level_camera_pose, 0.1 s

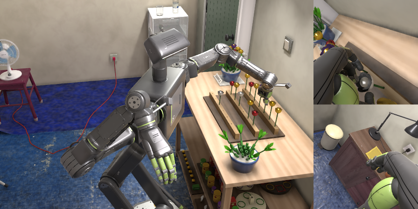R 4 715 767, -1 100 0, 57 0 -82, 96, tips 15 -12 123, 21 106 124, 4 106 125, -13 107 122, -28 104 102. L 624 1021 1633, -1 100 0, -26 0 -97, 28, tips 16 -17 107, 16 -77 108, 6 -44 74, -10 -40 66, -21 -39 59. Base. Camera 1149, -1 53 85, 100 2 0
R501679442499600500557500418096t500500500i500500500m500500500r500500500l500500500 L656755658499600500474500403028t500500500i500500500m500500500r500500500l500500500 B500500500

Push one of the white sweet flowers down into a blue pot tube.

L656755658499600500474500403020t501494500i501505500l500500499
